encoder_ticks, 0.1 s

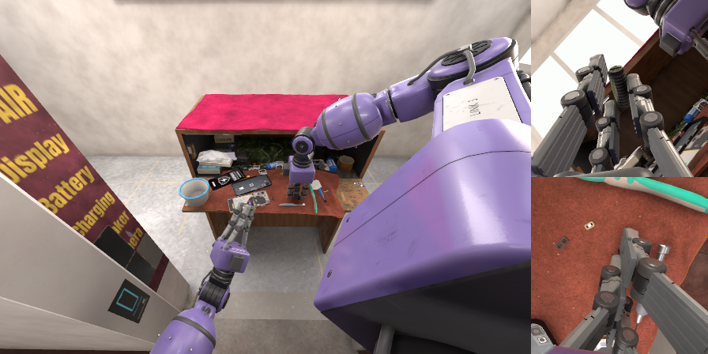R joints 46 107 -50 107 95 -52 -25, 436 -485 785, 0 0 -100, -71 71 0, 0. L joints 50 15 -57 79 16 48 -38, 453 -252 880, 27 -76 59, -51 -64 -58, 16. Torso joints 389. Camera 175 -58 1320, 53 -52 -67, -70 -71 0
2570,3261,1475,3266,3131,1454,1761,0,2617,2216,1400,2942,2232,2593,1615,16,389

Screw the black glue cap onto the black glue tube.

2570,3261,1475,3266,3131,1454,1761,0,2617,2216,1400,2942,2232,2593,1615,9,389
